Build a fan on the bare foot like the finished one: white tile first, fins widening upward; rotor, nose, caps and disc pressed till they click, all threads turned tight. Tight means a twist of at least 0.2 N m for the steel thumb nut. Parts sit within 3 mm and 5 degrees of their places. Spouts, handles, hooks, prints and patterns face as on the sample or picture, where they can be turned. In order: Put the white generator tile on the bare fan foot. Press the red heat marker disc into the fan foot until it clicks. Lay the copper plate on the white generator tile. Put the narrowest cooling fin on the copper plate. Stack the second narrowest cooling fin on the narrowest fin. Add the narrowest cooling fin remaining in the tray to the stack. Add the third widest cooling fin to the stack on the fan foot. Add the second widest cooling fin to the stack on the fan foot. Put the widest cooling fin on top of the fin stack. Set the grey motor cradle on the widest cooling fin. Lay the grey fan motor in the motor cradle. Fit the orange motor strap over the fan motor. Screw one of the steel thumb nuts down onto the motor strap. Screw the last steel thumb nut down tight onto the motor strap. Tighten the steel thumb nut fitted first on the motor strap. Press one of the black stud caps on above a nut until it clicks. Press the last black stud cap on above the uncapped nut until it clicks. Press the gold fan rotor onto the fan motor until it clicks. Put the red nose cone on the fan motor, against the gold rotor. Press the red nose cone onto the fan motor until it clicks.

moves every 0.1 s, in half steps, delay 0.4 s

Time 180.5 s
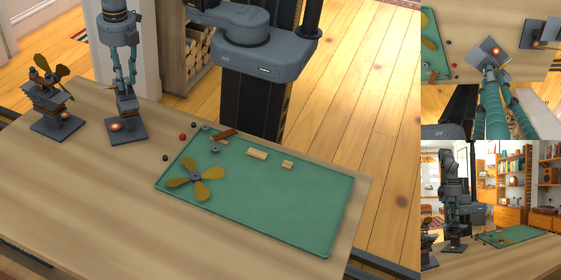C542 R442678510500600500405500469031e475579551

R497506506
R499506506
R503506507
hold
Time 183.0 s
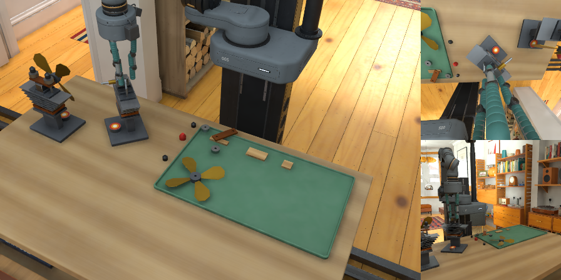C542 R443672510500600501405500470031e477577553

R500500500
hold
hold
hold
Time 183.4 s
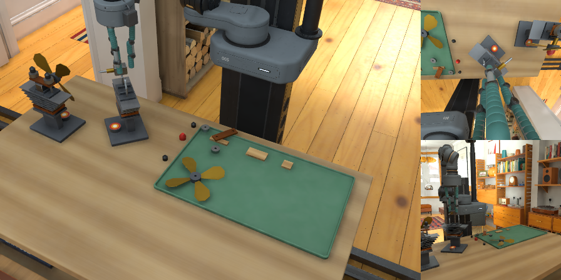C542 R443664510500600501405500470031e478576555

hold
R499488492
R501478478
R504482446
R505494416
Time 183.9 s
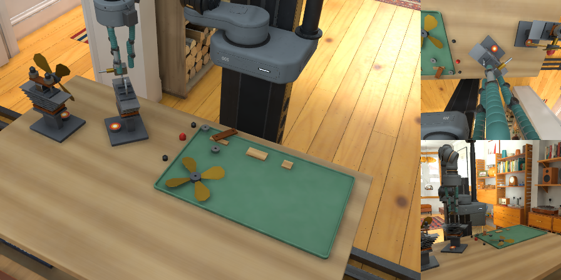C542 R443664510500600500405500470031e478576555

R507514392
R508534384
R508552386
R506566394
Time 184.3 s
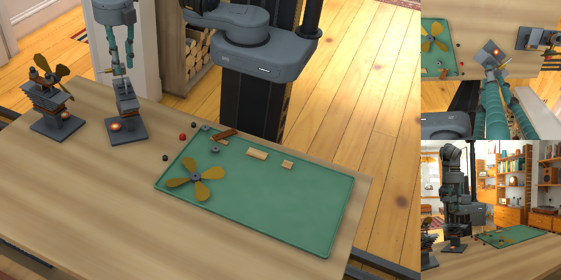C542 R443661500500600501405500470031e477577546

R506580408e486554421
R504592420e486562431
R504606436
R504612448
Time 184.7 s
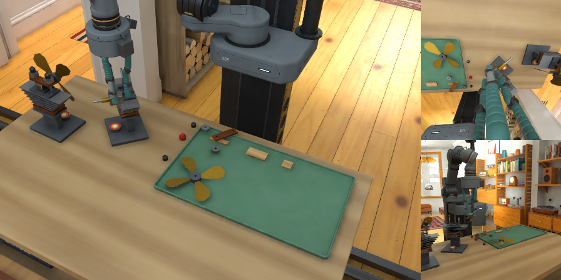C542 R445671475500600502405501470031e472586524

R501608466
R499600482
R499582494
R498564500
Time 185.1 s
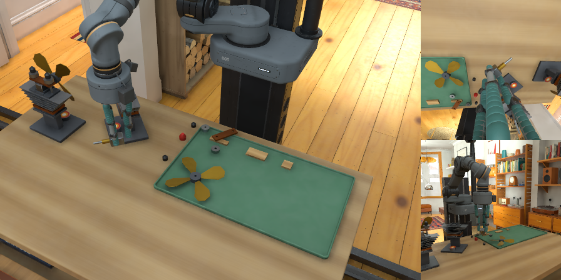C542 R446691461500600502405501470031e470597512

R500542502
R500526502
hold
R500502500
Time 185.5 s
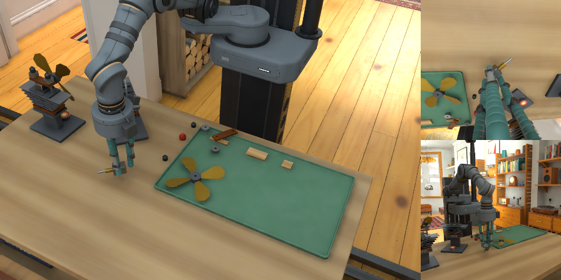C542 R446711457500600501405500470031e468608504

hold
hold
R500502500
R500506500
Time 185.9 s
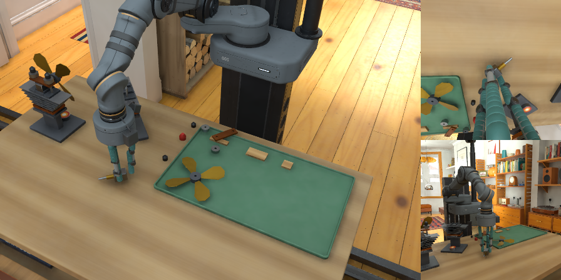C542 R446716457500600500405500470031e467612503

R500508500
R500508500
R500510500
R500500500
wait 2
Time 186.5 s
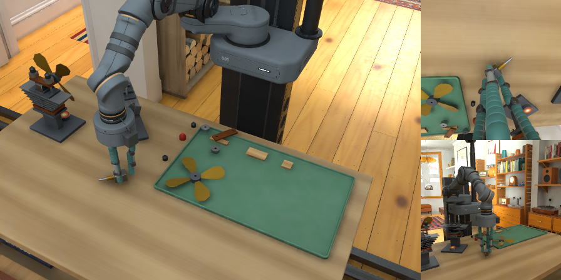C542 R446717457500600500405500470031e467613503

hold
hold
hold
R500500500500500500511
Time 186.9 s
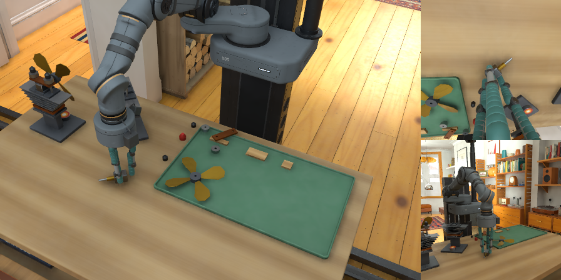C542 R446717457500600500405500470031e467613502

hold
hold
hold
hold
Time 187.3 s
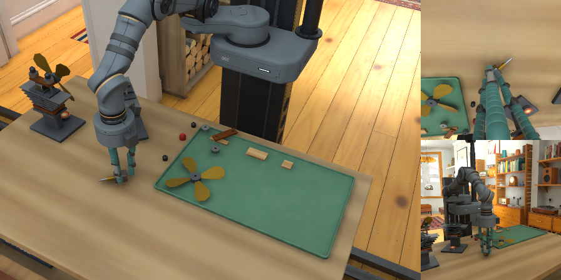C542 R446717457500600500405500470031e467613502

hold
R492498499500502500500
R486498496500504500500
R490500496
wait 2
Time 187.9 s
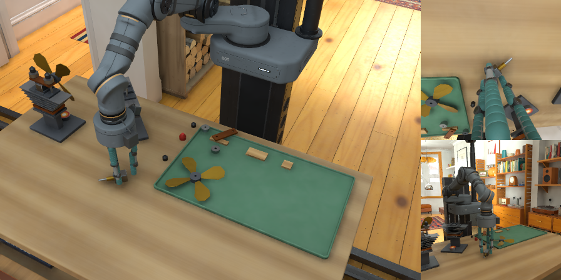C542 R446717457500600500405500470042e467613502

R500500500500500500483
hold
hold
hold
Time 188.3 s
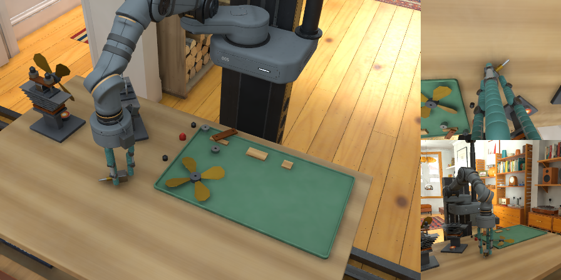C542 R444717457500600500404500471042e466613502

hold
hold
hold
hold
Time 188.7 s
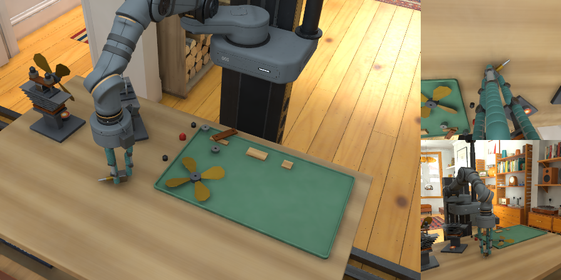C542 R444717457500600500404500471032e466613502

R500486500
R500466500
R501436504
R502410514
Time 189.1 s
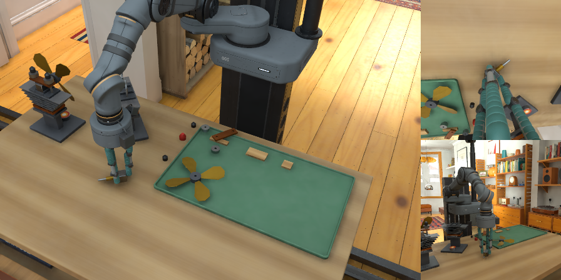C542 R444717457500600500404500471031e466613502

R499392532502498500500
R499386548502496500500
R498390564
R499398575500496498500
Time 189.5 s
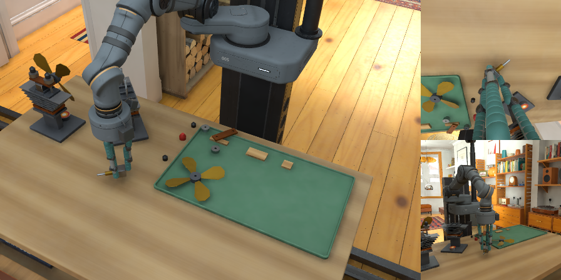C542 R444710457500600500404500471031e467609504

R497404585
R498412593502496498500
R496422601504496499500
R496432605504496499500
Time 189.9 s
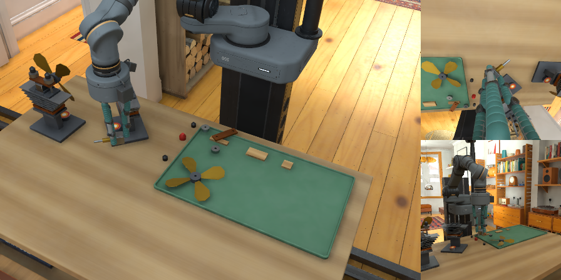C542 R444686466499600500405499470031e470593516

R498448605502496498500
R497468599e518482582
R498496579
R500520555502498498500
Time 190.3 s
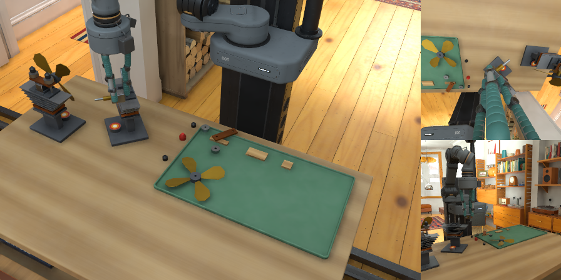C542 R443664489499600499406499466031e476578540

R498528528
R499522508
R500512502
hold
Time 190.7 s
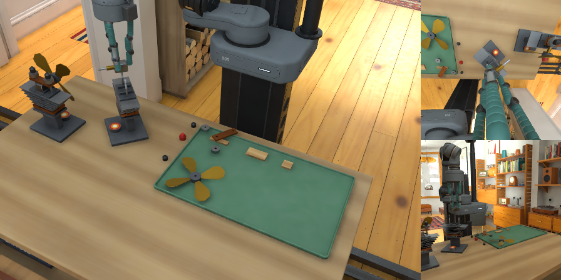C542 R443659507500600499406499465031e479575553

hold
hold
hold
hold
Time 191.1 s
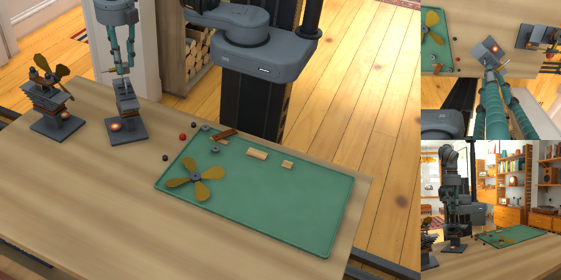C542 R443664510500600500407500464031e478576555

hold
R500514500498500500500
R500530500
R498546500498500500500
R498552498496500499500
R498542498
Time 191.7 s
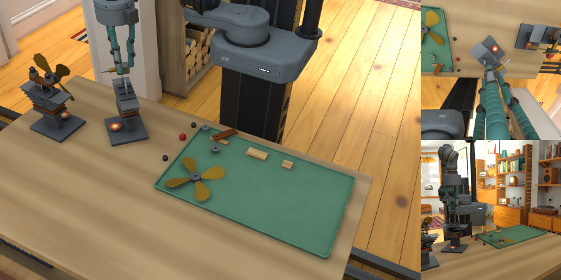C542 R443664510500600500407500464031e478576555

R498524500
R500510500
hold
hold
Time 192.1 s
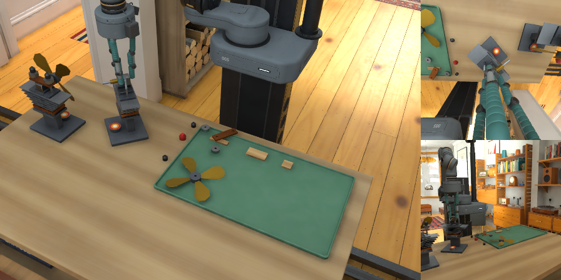C542 R442674510501600498407500464031e477577553

hold
R500502500
R500506500498500500500
R500510500
R500510500
R500512500
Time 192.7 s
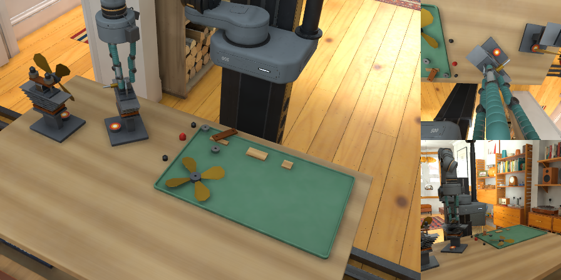C542 R442676510501600498407500464031e476578553

R500500500
hold
hold
hold
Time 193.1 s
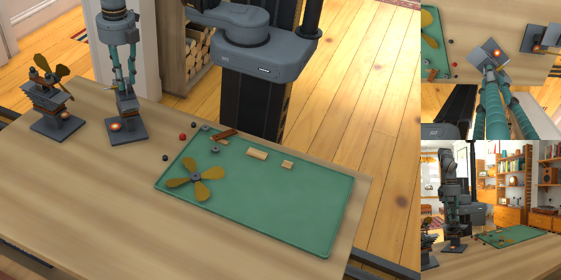C542 R442678510501600497407500464031e475578553

hold
hold
R500500502
R499500504
